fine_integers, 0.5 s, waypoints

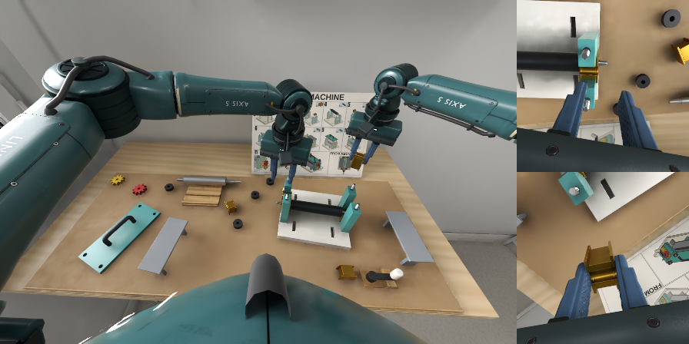R 540 -271 179, 0 0 -100, 46 89 0, 27. L 466 -49 169, 0 0 -100, 33 94 0, 35. Base. Camera 110 2 539, 71 2 -71, 3 -100 0
54037,-27126,17892,-7500,-30493,24,2657,46628,-4881,16884,-5298,-30916,7,3458,0,0,0

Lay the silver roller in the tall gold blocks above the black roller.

43962,-24523,20242,-3372,-31158,-10,6,51127,6569,17534,-12886,-28571,-84,3457,1,2,0
